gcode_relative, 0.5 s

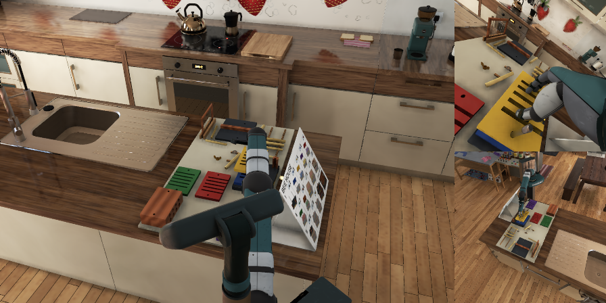R 648 -514 133, 18 7 -98, 55 -83 4, 51, tips 16 16 125, 21 71 124, 3 92 126. Base. Camera -411 471 1227, 63 -51 -59, -64 -77 -2

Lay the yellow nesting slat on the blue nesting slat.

G91 G1 X0.3 Y-0.1 Z-40.4 A0.0 B0.0 C0.0 S36.2
